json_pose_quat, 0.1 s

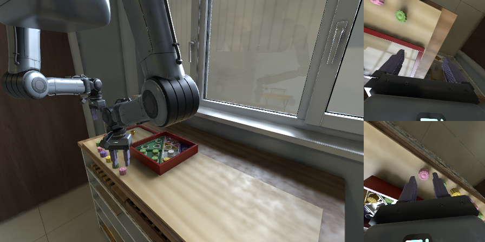R 111 -37 806, 0 0 -100, -58 82 0, 40. L 270 360 870, 0 0 -100, 0 100 0, 94. Base. Camera -236 -567 1206, 79 51 -35, 55 -84 1
{"right": {"position": [0.111, -0.037, 0.806], "rotation": [0.000, 0.303, -0.953, 0.000], "gripper": 0.040}, "left": {"position": [0.270, 0.360, 0.870], "rotation": [0.000, 0.000, 1.000, 0.000], "gripper": 0.094}, "base": [0.000, 0.000, 0.000]}

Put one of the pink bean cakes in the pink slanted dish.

{"right": {"position": [0.113, -0.038, 0.800]}}
